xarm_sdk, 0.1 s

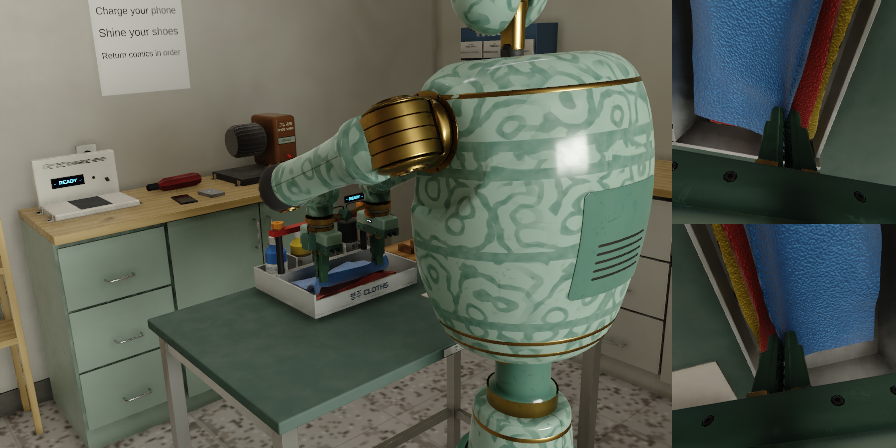R 534 -100 76, 2 1 -100, 100 0 2, 4. L 533 71 75, 4 0 -100, -100 0 -4, 4. Base. Camera -660 855 610, 79 -55 -27, -58 -81 -5
right.set_servo_cartesian([534.3, -99.8, 75.6, 178.6, -0.6, 90.0])
right.set_gripper_position(30)
left.set_servo_cartesian([533.1, 71.3, 74.9, -177.9, 0.3, -90.2])
left.set_gripper_position(30)
base.move(0.0, 0.0, 0.0)

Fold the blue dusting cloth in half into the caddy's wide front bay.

right.set_servo_cartesian([529.3, -99.7, 72.2, 179.7, -0.6, 90.0])
right.set_gripper_position(0)
left.set_servo_cartesian([528.3, 71.5, 70.9, -178.8, 0.1, -90.2])
left.set_gripper_position(0)
base.move(0.2, 0.0, 0.0)
